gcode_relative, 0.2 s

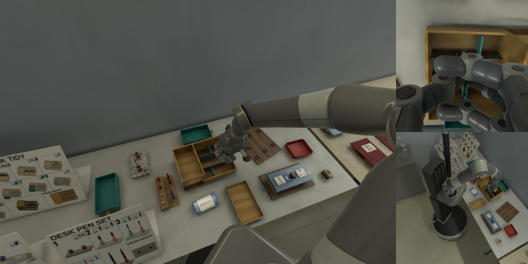R 385 341 179, -4 11 -99, -85 52 9, 0, tips 0 -8 174, 30 -18 147, 0 14 175, -30 -18 147. Base. Head 38 53. Camera -2 203 875, 47 37 -80, 61 -79 0

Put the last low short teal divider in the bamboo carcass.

G91 G1 X-3.4 Y1.6 Z-6.1
